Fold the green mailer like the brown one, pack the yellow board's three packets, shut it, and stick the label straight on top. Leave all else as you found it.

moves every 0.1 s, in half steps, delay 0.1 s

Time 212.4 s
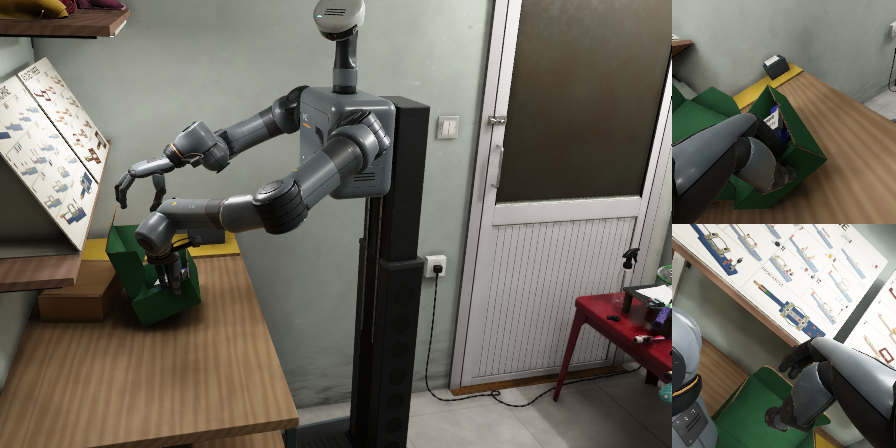C520 R383627611476597492409474469054t517511624i527582624m506582625r484582621e417611712 L404679602514599502528498404004t517465624i524446624m506445624r487443620e476601540

L492496498500500494500
L492496498500500492500
L494494500502500492500
L496496500
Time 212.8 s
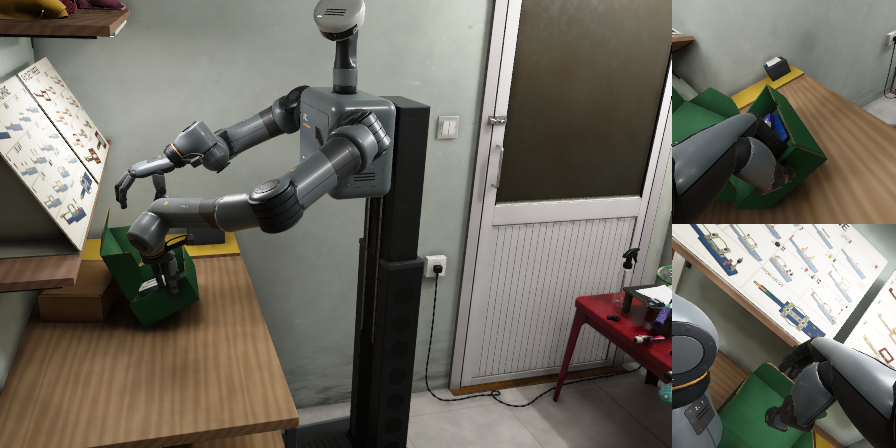C520 R383627611476597492409474469054t517511624i527582624m506582625r484582621e417611712 L403679602519598503528498404004t517465624i524446624m506445624r487443620e474601542

hold
hold
L512506503495500510500
L522514503493500520500
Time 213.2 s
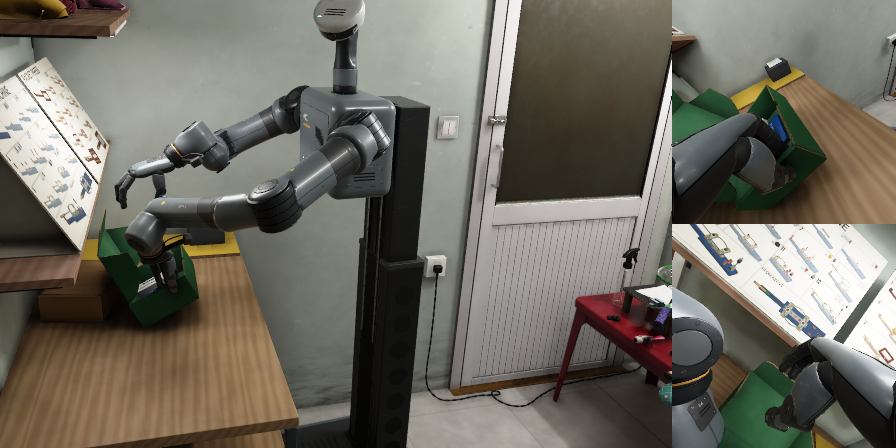C520 R383627611476597492409474469054t517511624i527582624m506582625r484582621e417611712 L403678602520598503528498404004t517465624i524446624m506445624r487444620e473601543

L528516506494500526500
L530518506494500526500
L528518506492500526500
L528520506492500526500e533498478
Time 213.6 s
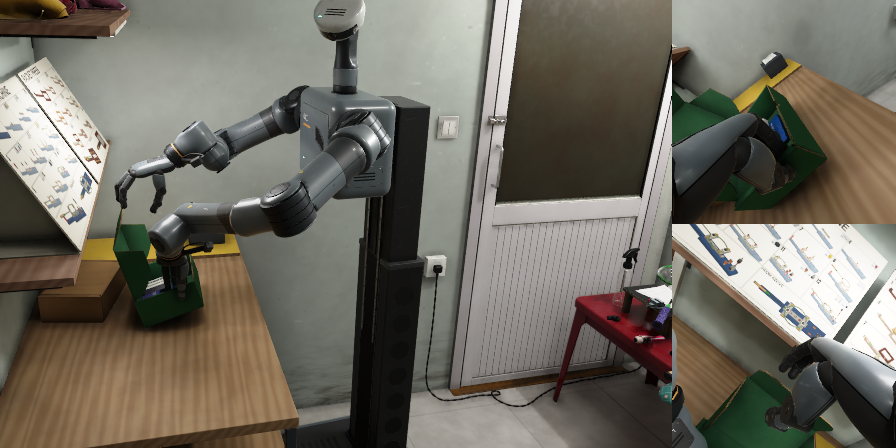C520 R383627611476597492409474469054t517511624i527582624m506582625r484582621e417611712 L408682603501600498529498404004t517465624i524446624m506445624r487444620e480601537

L524520507494500526500e533502482
L524522507494500526500
L522520505495500524500
L518518505495500522500
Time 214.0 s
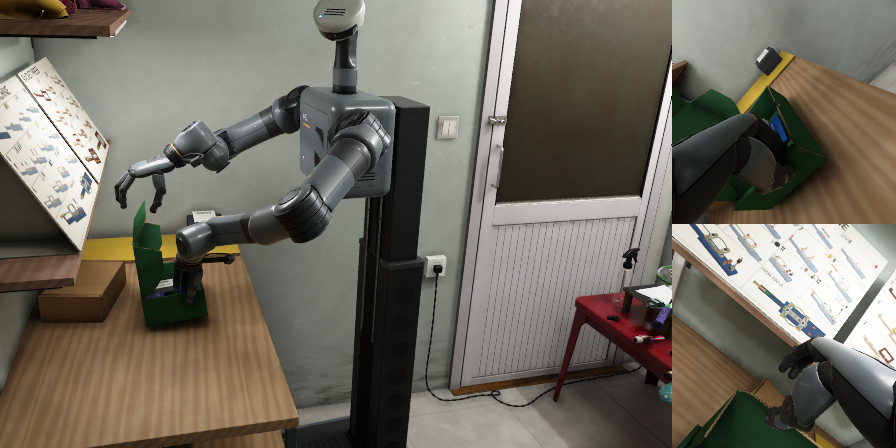C520 R383627611476597492409474469054t517511624i527582624m506582625r484582621e417611712 L412687604483598493529499404004t517465624i524446624m506445624r487444620e488602533

L514518503495500520500
L510516503497500518500
L510514503497500516500
L510512503497500514500
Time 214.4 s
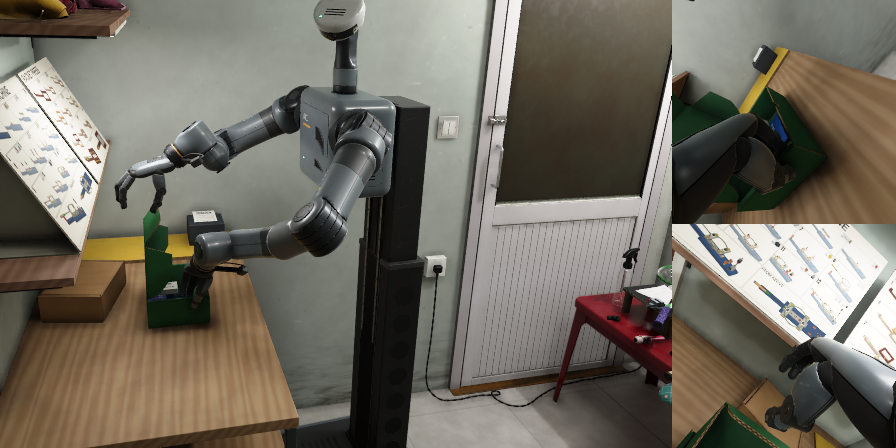C520 R383627611476597492409474469054t517511624i527582624m506582625r484582621e417611712 L415691605469595490529500404004t517465624i524445624m506445624r487444620e496609533

L508508502497500510500
hold
L500502500
Lt503470487i499517492m500511494
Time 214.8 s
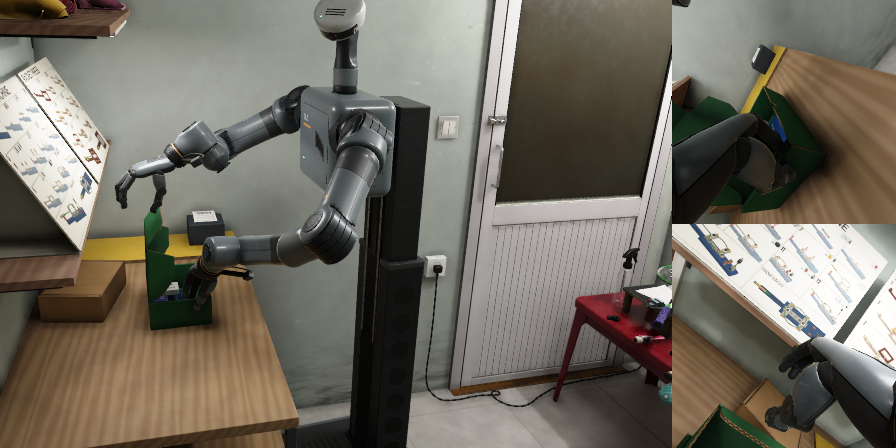C520 R383627611476597492409474469054t517511624i527582624m506582625r484582621e417611712 L416692605464593489529500404004t517465624i524445624m506445625r487444620e500613533

hold
R500504500
R498524496502500496500
R498544494502498492500e502506500 Lr500500501
R510540501
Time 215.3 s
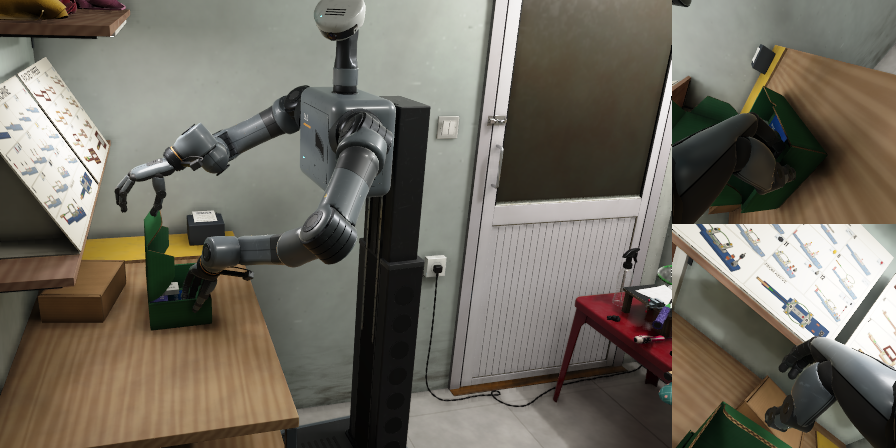C520 R383631611477597493408476468054t517511624i527582624m506582625r484582621e417611711 L416692605464593489529500404003t517465624i524446624m506445624r487444620e500613533

R523528509
R535518512 Li499516493r500504499
R537514512
R537514512500500502500
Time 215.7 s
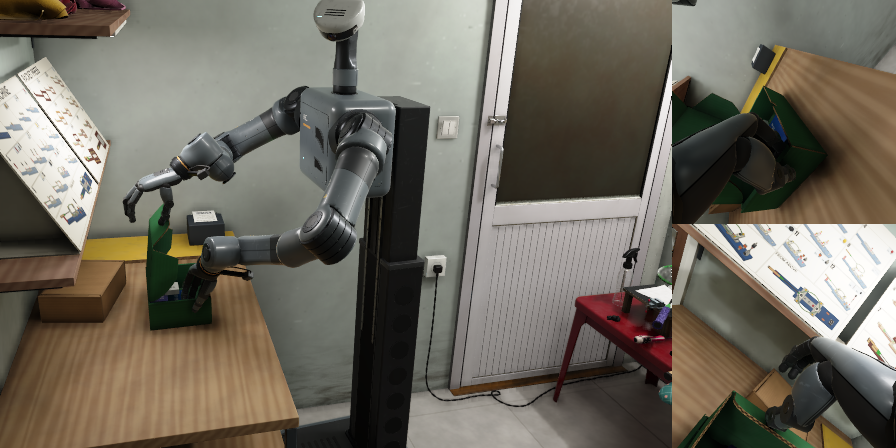C520 R389636613479597492408478468053t517512624i527582624m506582625r484582621e419614713 L416692605464593489529500404003t517465624i524446624m506445624r487445621e500613533

R535516512
R535518512500500502500
R535520512500500504500t500498500
R533520512e511508513
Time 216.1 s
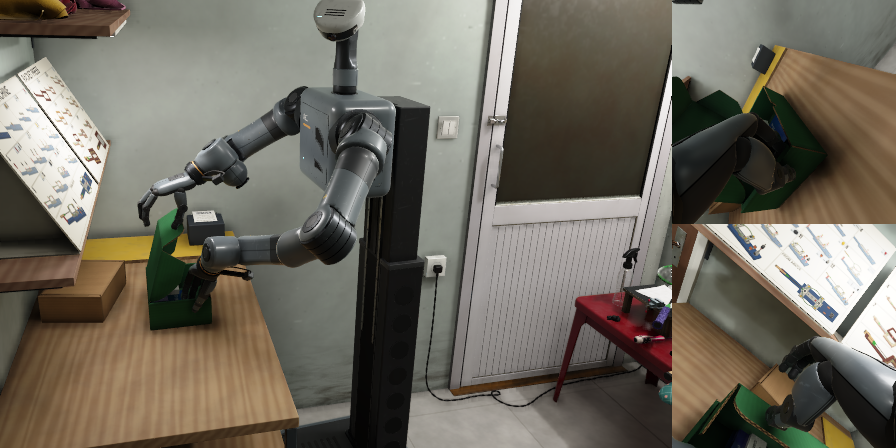C520 R396640615477597492408476468052t517513623i527582624m506582625r484582621e422617716 L416692605464593489529500404003t517466624i524446624m506445624r487445621e500613533

R531520512500500502500t499497500e509506513
R520512507
R508506502t499496500
R500502500500500500500
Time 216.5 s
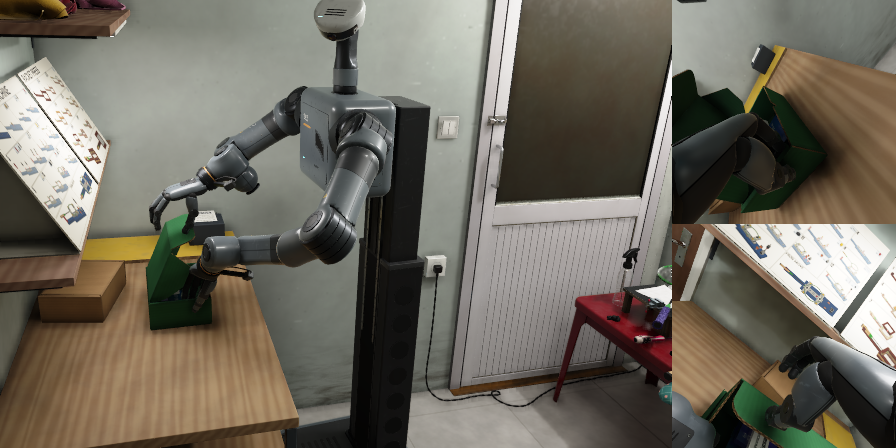C520 R402643617475597492409474468052t517513623i527582624m506582625r484582621e424618718 L416692605464593489529500404003t517466624i524446624m506445624r487445621e500613533

Rt499496500
hold
R504506500t499496500
R506510502 Lt502477491i499512495m500508495
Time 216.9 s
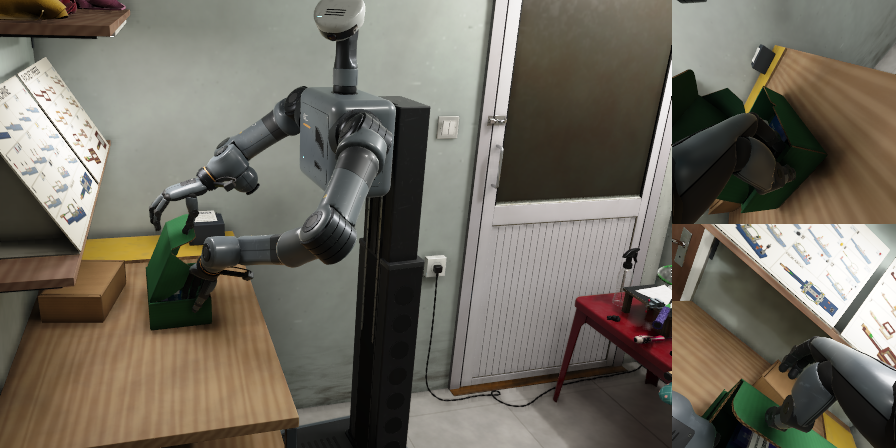C520 R402643617475597491409474468053t517512623i527582624m506582625r484582621e424618718 L416692605464593489529500404003t517465624i524446624m506445624r487445621e500613533

R506512502 Lt501492498i500504499m500503499r500501500
R504512502 L500500500t500501500i500499500m500499500r500499500
R504508502 L502492500t500501500i500499500m500499500r500498500
R502506500t500495501 L506482498t500501500i500498500m500498500r500498500
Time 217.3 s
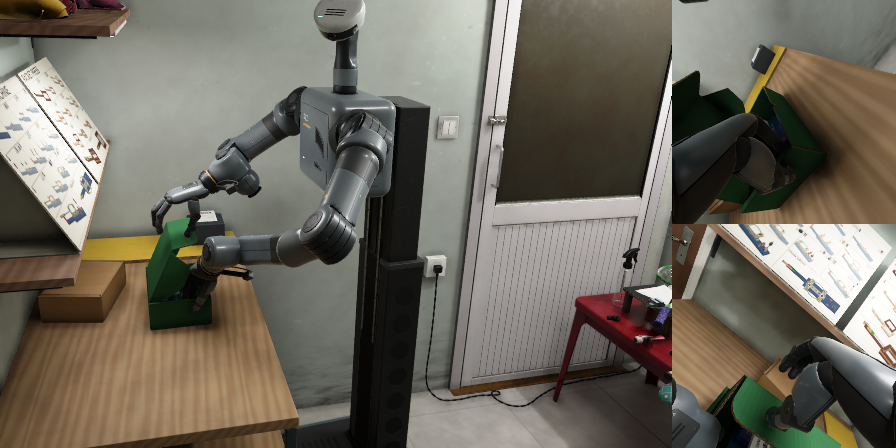C520 R403645617476597492409474468053t517512623i527582624m506582625r484582621e424619719 L416692605464593489529500404007t517467624i524444625m506444625r487444621e500613533

L514468499t500502500i500498500m500498500r500497500
R502502500 L524458499t500505499i501494499m500493499r499494500
Rt499498500 L537460492t500510499i501487499m500490499r499492500
L543468480t500511500i502484499m500486500r499487500
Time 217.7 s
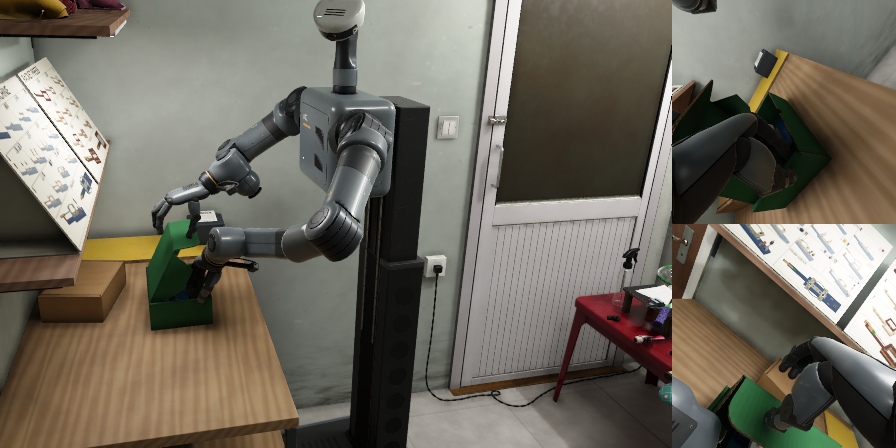C520 R403646617476597492409474468057t517509624i527582624m506582625r484582621e425620719 L420685605464593489529500404014t517470623i525439624m506439624r486440621e503610531

Rt499500499 L545482455t500508500i501489500
Rt499500499 L540494434r499492500
Rt499501499 L528500432504496496500t500501500i500500501
L513504441506492492500t500502500i500499501m500498500r500497500
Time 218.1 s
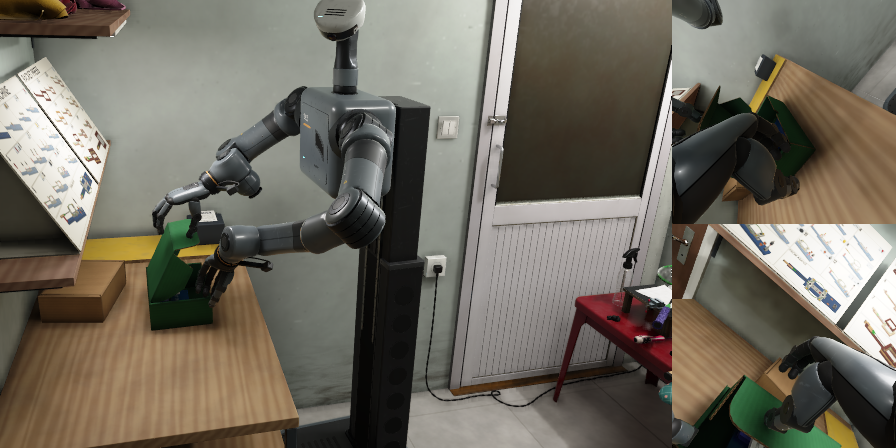C520 R403646617476597492409474468056t517510624i527582624m506582625r484582621e425620719 L429681594464593489529500404036t517479623i526426624m506427625r485428621e513601525

L488506461513486487500t500507500i501494500m500493500r499493500
L463508480517480481500t500512500i501488500m500488500r499488500
Rt500501500 L453508489519478477500t500516500i502484500m500484500r499486500
L451508489521478477500t500515500i501485500m500485500r499485500
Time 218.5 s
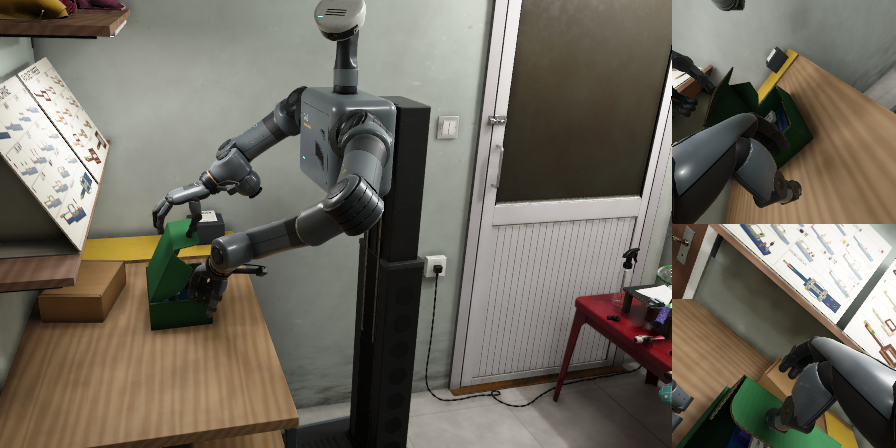C520 R403645617476597492409474468055t516511623i527582624m506582625r484582621e425620719 L426683587475597496541506409052t517487623i527418625m506419625r484419621e511593523

L453508489521478477500e445490509
L453506489521476479500e451498511
Rt500500501 L453508489519476479500e465512512
L453508489521476477500e471524514
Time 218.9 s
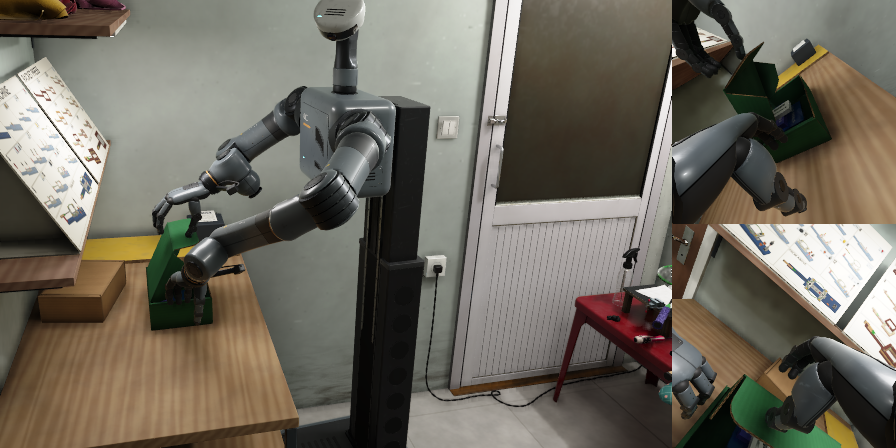C520 R403645618476597492409474468054t516512623i527582624m506582625r484582621e425620719 L416684584490599509557513419077t516500623i528406625m506406625r483406621e500592525

Rt501500501 L453508489521478477500e473526516
L453508487521478479500e473528518
L453510487521478479500
L455510489521476479500
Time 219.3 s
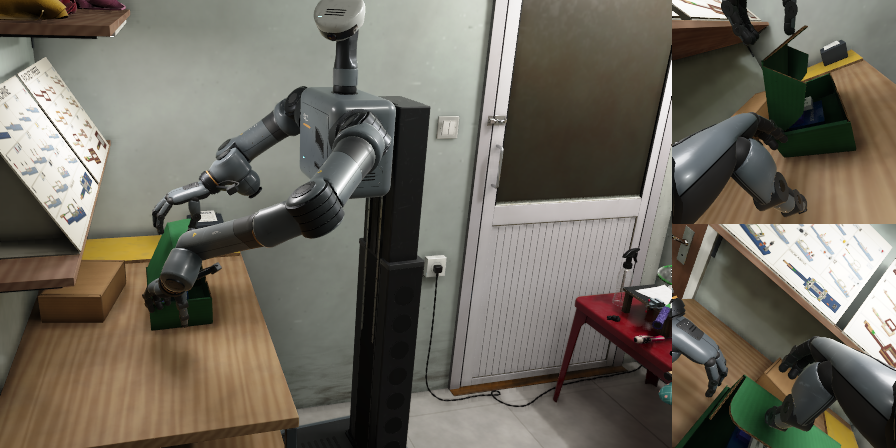C520 R403645618476597492409474468054t517511624i527582624m506582625r484582621e425620719 L406686582503597524572514432077t516500623i528406625m506406625r483406621e494598529

L456508491521476479500
L458510496519476479500
Rt501500499 L464510504519478479500
L469510516521478479500
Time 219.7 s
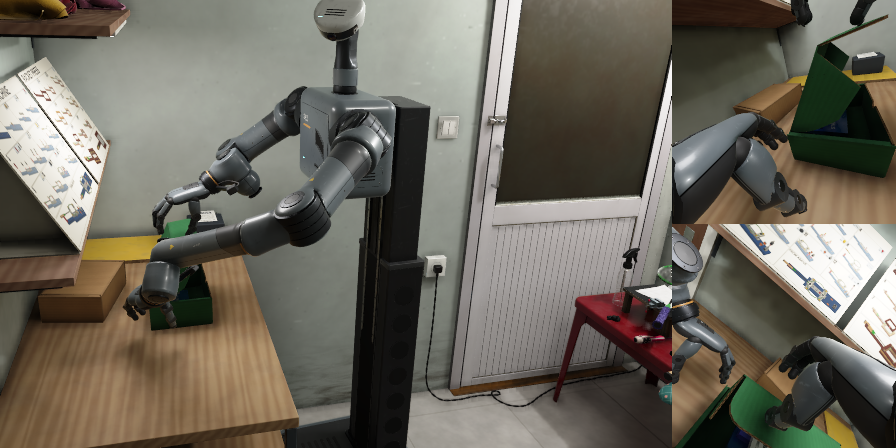C520 R403645618476597492409474468054t517512624i527582624m506582625r484582621e425620719 L397688582513590541585511448077t516500623i528406625m506406625r483406621e487604534

L478512527521476479500
L484512535519476479500
L490512541519478479500
L492510542519480481500e485510517
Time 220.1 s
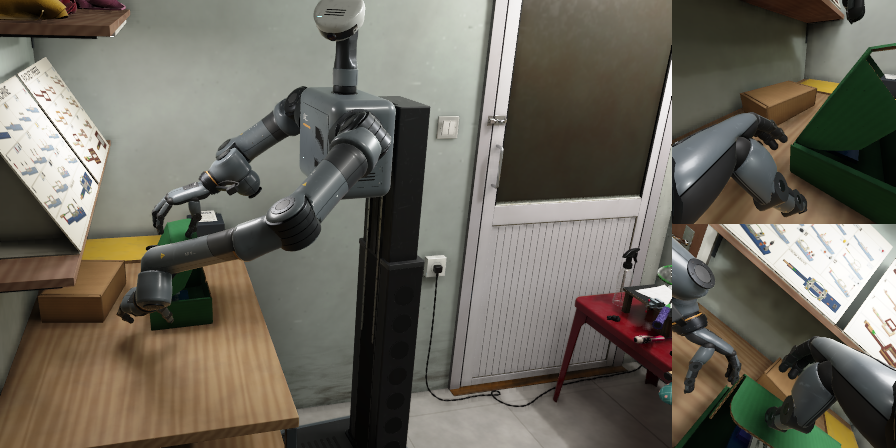C520 R403645618476597492409474468054t517512623i527582624m506582625r484582621e425620719 L393690588517580557594504465077t516500623i528406625m506406625r483406621e483609539

L494506526513486489500
L498502508504494496500
Rt500499501
hold
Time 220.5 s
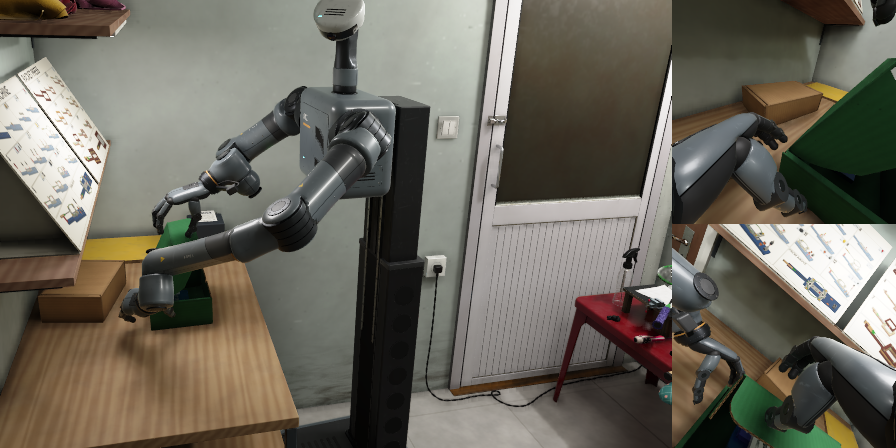C520 R403645618476597492409474468053t517512623i527582624m506582625r484582621e425619719 L392691593518574564596500473077t516500623i528406625m506406625r483406621e481610542

L502500500
R500504500 L510500507500502500500
R502508500 L517500511
R508518500500502502500 L516500509500502500500
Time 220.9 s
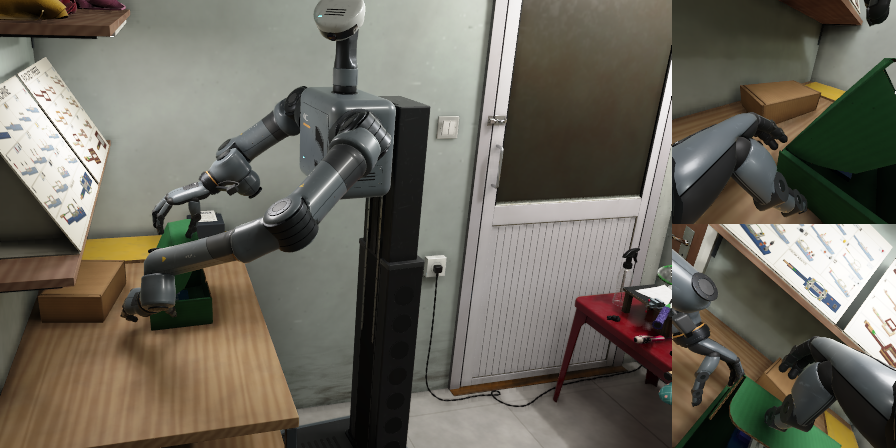C520 R403646618476597492409474468054t517511624i527582624m506582625r484582621e425620719 L393691594519574564596500472077t516500623i528406625m506406625r483406621e481610541

R514528501498502504500 L510500505
R514534501498502504500
R510534503500502504500 L502500500
R510536503500500504500t501501500e508506504
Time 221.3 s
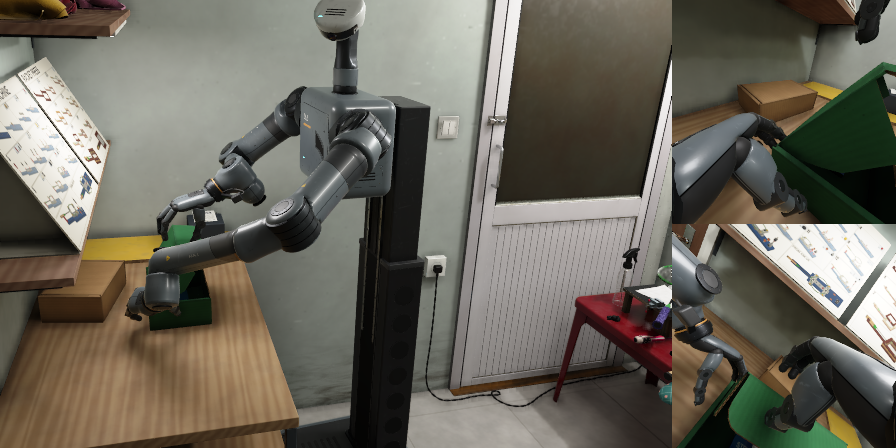C520 R406651618474596491409472470056t516510624i527582624m506582625r484582621e427622719 L395691595519575564596500472078t516500623i528405625m506406625r483406621e482610540

R512536505498500506500t501503500i500498501m500498500r500498500e508506506
R512534505498500508500m500499500 Li500502500
R514534505497500510500t501511499i500494499m500497499r500496500
R516534505497500512500t501521498i499490499m500495499 Li500503500
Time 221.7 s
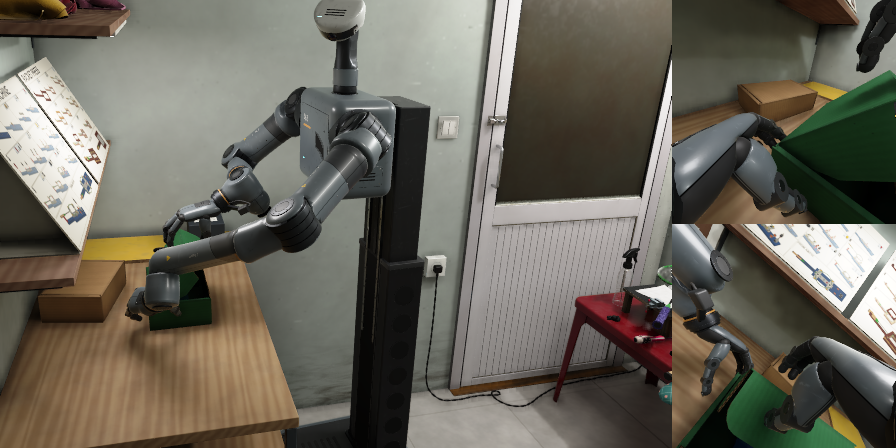C520 R409657619470595490410468470055t516509624i527580625m506581625r484581621e428624720 L395691595519574564596500472078t516500623i528405624m506406625r483406621e483610540

R516532507497500510500t502531494i499484497m500491498 Li500503501
R508520504498500506500t503527495i499486498m500490499
Rt501492501i501506501m500501501
Rt500483502i501509501 Li500504500
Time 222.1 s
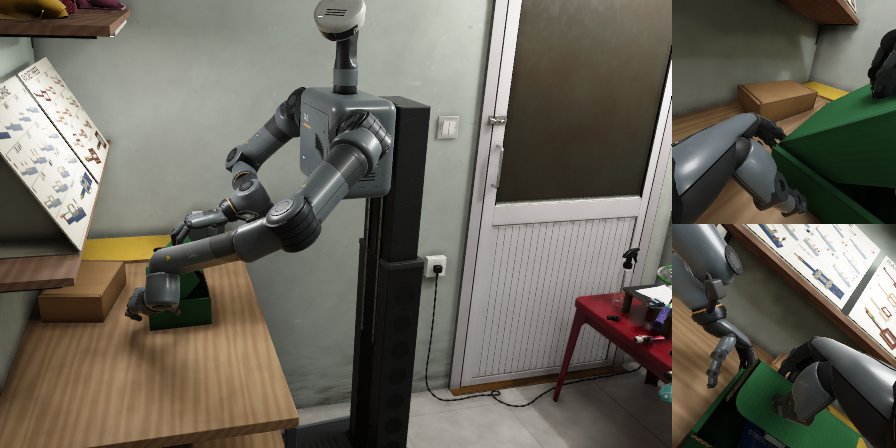C520 R411662620465593488412463470023t517531621i526570624m506572623r485578621e431626722 L395691595519574564596500472078t516500623i528405625m506406625r483406621e483610540

Rt500479502i501510501 Li500504500
Rt500485501i500504500
Ri500499500
Ri500498500
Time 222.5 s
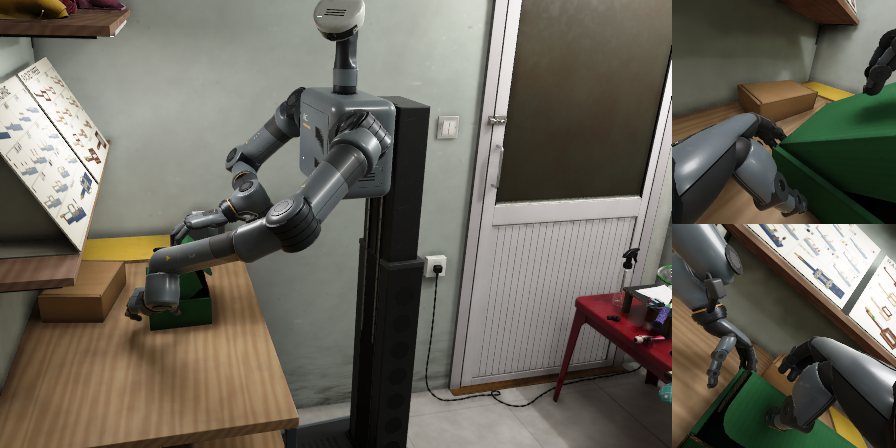C520 R411662620465593488412463470052t517509624i526579625m506577625r485578621e431626722 L395691595519574564596500472077t516500623i528406624m506406625r483406621e483610540

Rt500501500 Li500503501
Rt499503500
Rt499505500
Rt499507500
Rt500508500
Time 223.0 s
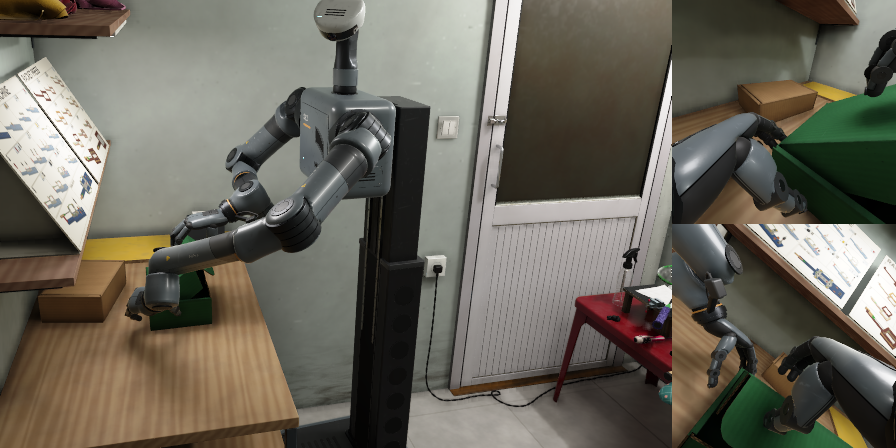C520 R411662620465593488412463470053t517508624i526577625m506577625r485578621e431626722 L395691595519574564596500472077t516500623i528406625m506406625r483406621e483610540

Rt500509500
Rt501509500
Rt501508500
Rt501508500
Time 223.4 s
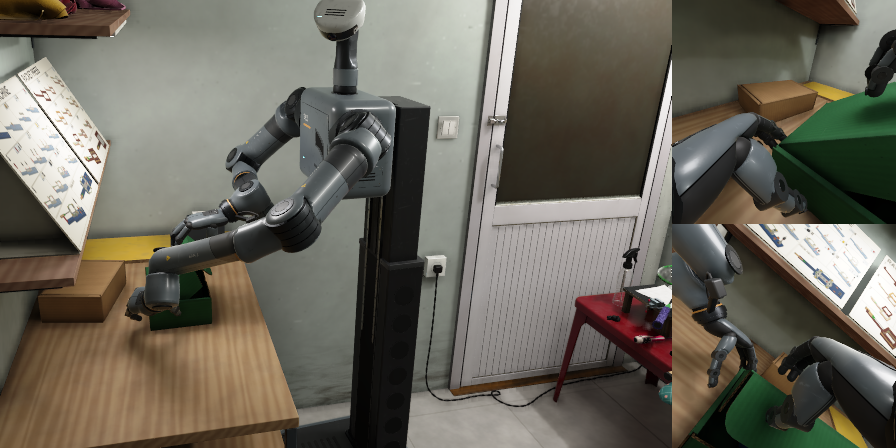C520 R412662620465593488412463470048t516513624i526577625m506577625r485578621e431626722 L395691595519574564596500472077t516500623i528406625m506406625r483406621e483610540

hold
hold
hold
Li500504500
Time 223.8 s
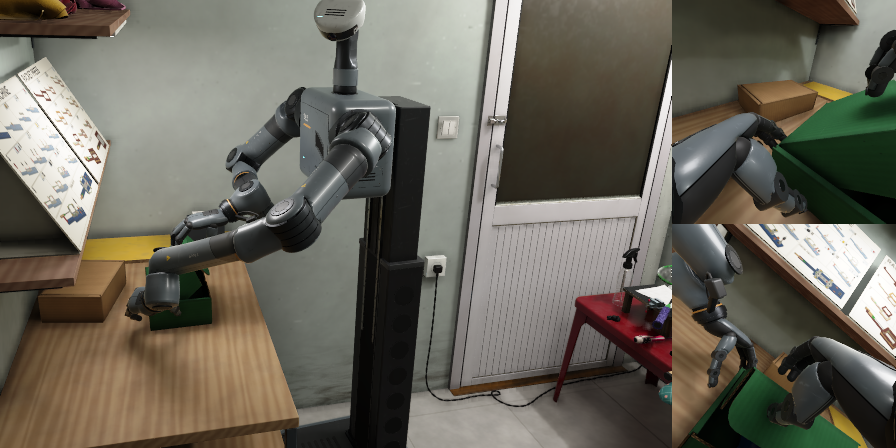C520 R412662620465593488412463470044t516517624i526577625m506577625r485578621e431626722 L395691595519574564596500472077t516500623i528406625m506406625r483406621e483610540

hold
Rt501503499
hold
Rt501502499
Rt501502500
R498508500498502506500t501501500
R502522502495502516500 Li500503500
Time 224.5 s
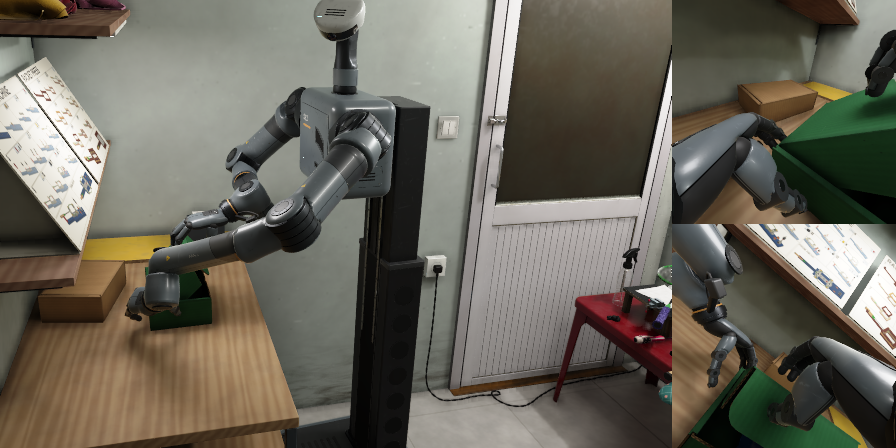C520 R411662620465593488412463470043t517518623i526577625m506577625r485578621e431626722 L395691595519574564596500472077t516500623i528406625m506406625r483406621e483610540

R506534504493500522500
R506540504492500526500e510510499
R504538504493500522500t501502501
R498522502495500514500
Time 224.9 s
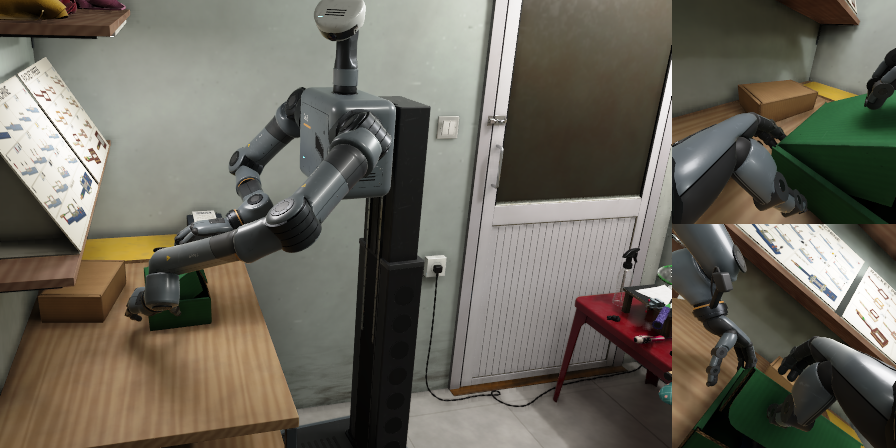C520 R413667620453587484417451473045t517516623i526577625m506577625r485578621e434628722 L395691595519575564596500472078t516500623i528405624m506406625r483406621e483610540

R496510500
Li499506501
Rt502505500
R494506500500500500500
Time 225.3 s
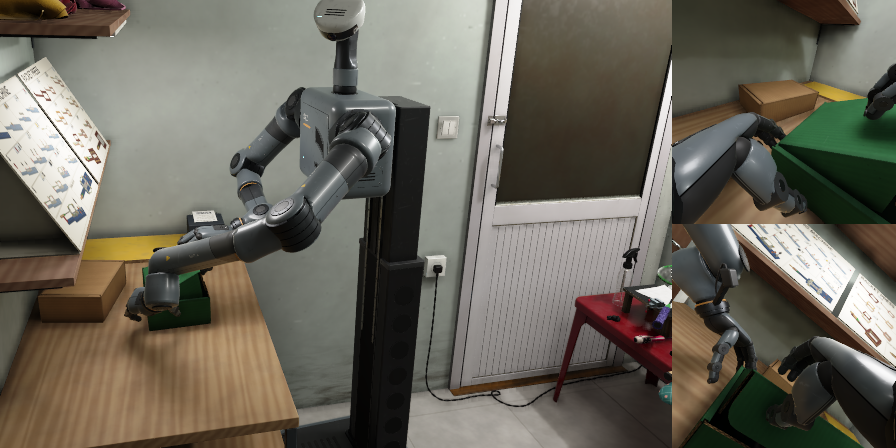C520 R413670621449584483420446473047t516514624i526577625m506577625r485578621e434629722 L395691595518575564596500472078t516500623i528404624m506406625r483406621e483610540

R494518500502498496500t502505500 Li499507501
R494528500502498492500t502506500 Li499507502
R494532500505498488500 Li499508502
R496530500505500486500t502507499
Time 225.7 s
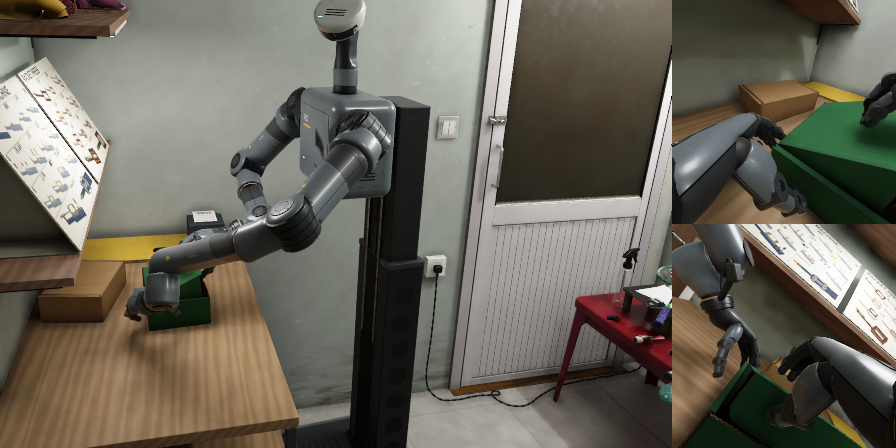C520 R413673621452586483419449472047t516514624i526577625m506577625r485578621e435629722 L395691595518575564596500473078t516500623i528404624m506406625r483406621e483610540

R502524502505500486500 Li499508501
R510518505505500488500t502507499 Li499508501
R516512509503500490500e500498502
R520510509502502492500 Li499507500
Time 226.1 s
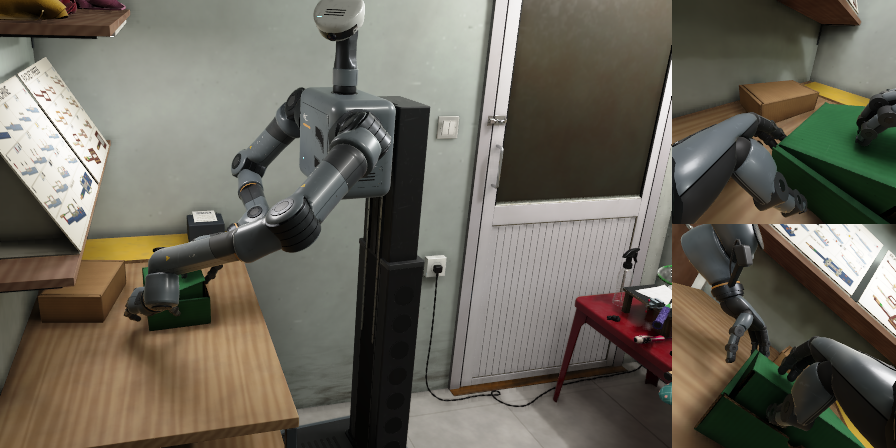C520 R415678621462591487414459469044t517517623i526577625m506577625r485578621e436629723 L395691595518574564596500473077t516500623i528406625m506406625r483406621e483610540

R520514507503500490500
R516522507505500488500t501502500 Li500502500
R510528505505500488500t500500501 Li500496500
R508528502505500488500t499498501m500498500 Li501494499
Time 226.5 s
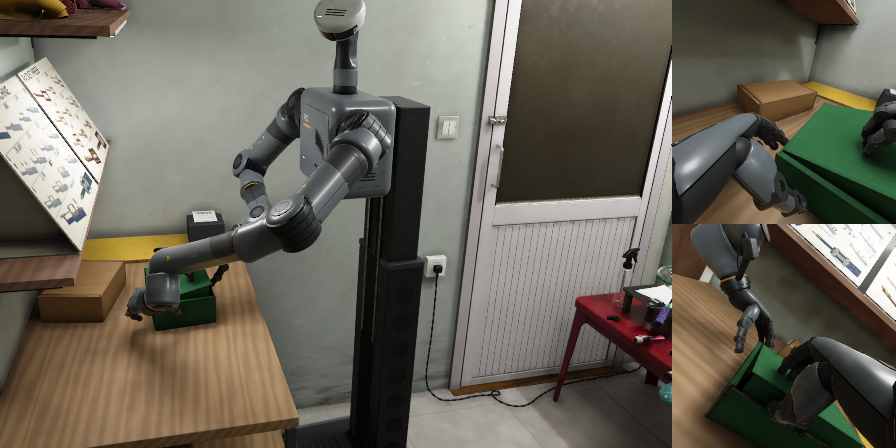C520 R419681623468594489411466469042t518520623i526577625m506579625r485578621e436630724 L395691595519574564596500472074t516500623i527413625m506406625r483406621e483610540

R506524502503500490500t499496500
R504518502502500492500t499497500m500497500 Li500497499
Li500498500
R502502500m500497500
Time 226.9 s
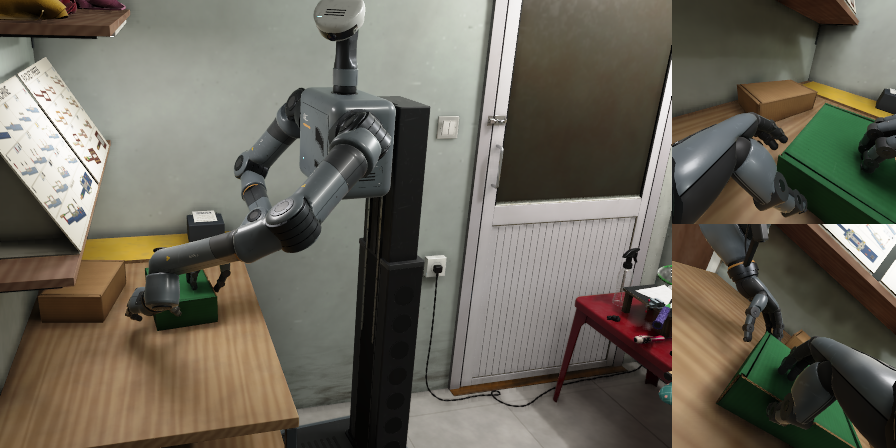C520 R421686624475596491409473468044t517517624i526577625m506579625r485578621e437630723 L395691595519574564596500472077t516500623i528407624m506406625r483406621e483610540

Rm500497499
hold
Rm500497499 L500488496
R500496500 L501462488
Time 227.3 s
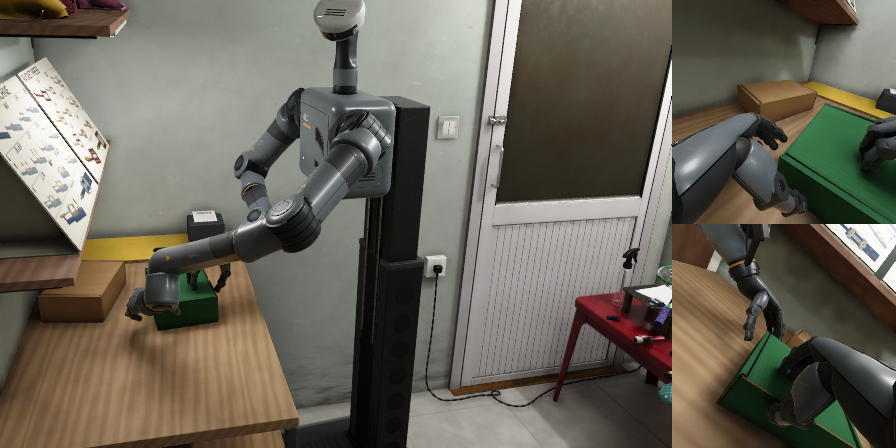C520 R421686624475596491409474468045t517516624i526577625m506578624r485578621e437631723 L395691595519574564596500472077t516500623i528406625m506406625r483406621e483610540

R500488502 L501442482t500495500i500505500m500504500r500504500
R498476504 L503444484t500489500i499510500m500510500r501510500e509460475
R498468506m500501501 L503458490t500487500i499512500m500512500r501512500e503470484
R498460508m500502501 L500480496t500489500i499511500m500512500r501511500
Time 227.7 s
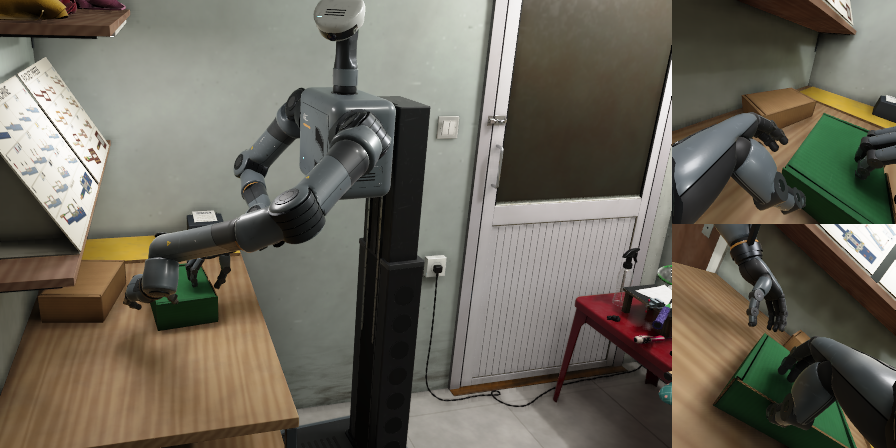C520 R421683624476597492409474468044t517516624i526577625m506576624r485578621e437630724 L396680592519575564596500472065t516494623i527413625m506412625r484413621e485603535

R495464510e489486509 Lt501494500i500504500m500501499r500505500
R498480506 L500500500t500501500m500501500r500501500
Lt500501500i500501500m500501500r500502500
Lt501490499i499507499m500506499
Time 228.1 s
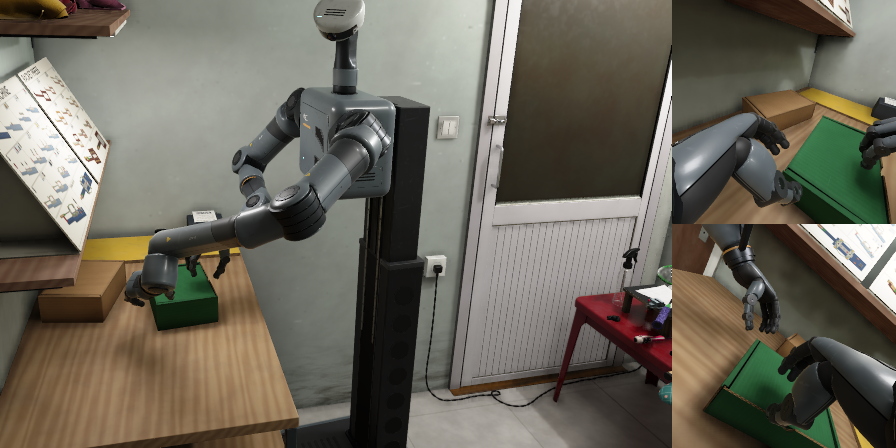C520 R420677626476597491409474468045t517516624i526577625m506577625r485578621e435627726 L395679592519574564596500472052t517487623i527419625m506418625r484420621e485602534

Lt500499500i500501500m500501500r500501500
Rt500499500i500501500 Lt500495500i500503500m500502500r500501500
Rt500495500i501507501m500503500r500496499 Lt500488498i500507499m500504499
Rt499485501i501515502m500512501r502479490 Lt502476495i499513498m500508499
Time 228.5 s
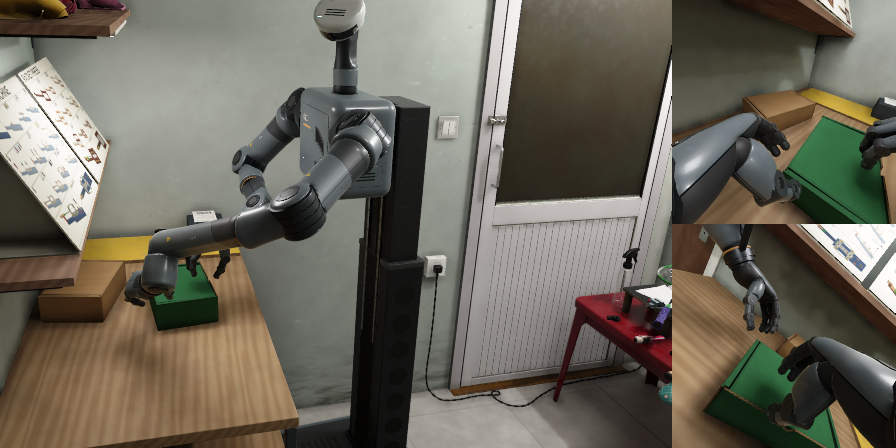C520 R420677626475597492409474468045t517516624i526578625m506578625r485578621e435627726 L396678592519574564596500472044t517483623i526423625m506421624r485421621e485602534

Rt500479500i502524500m500522501r503465471 Lt502476494i499513498m500507499
Rt500478498i502522497m500525499r502467456 Lt501485496
Rt501484497m500519499r501482460 Lt500495498
Rr500496474 L500500500i500501500
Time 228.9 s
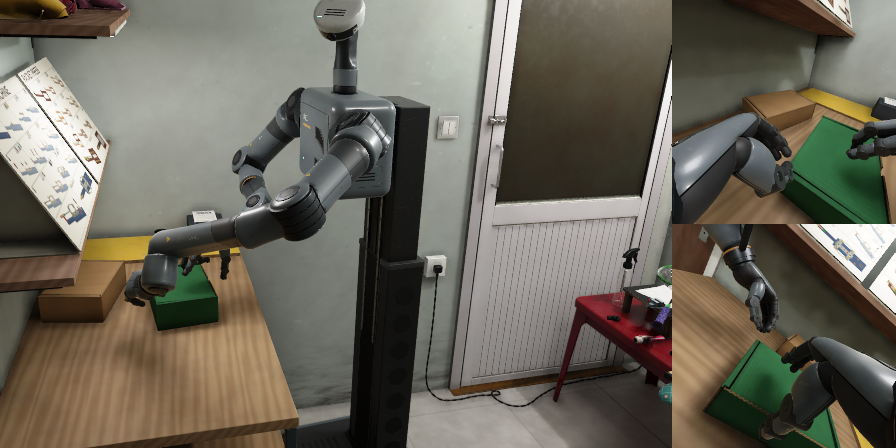C520 R420677626475597492409474468091t517494624i529602625m506601625r487541586e435627726 L396679592519574564596500472009t519458618i525437622m506429623r485422621e485602534

Rt500495499r500499491 Lt500501501
Rr500500495
Rr500500497 Lt498519505i501492502m500500501r501507500
Lt498524505i501486502m500494501r500502500
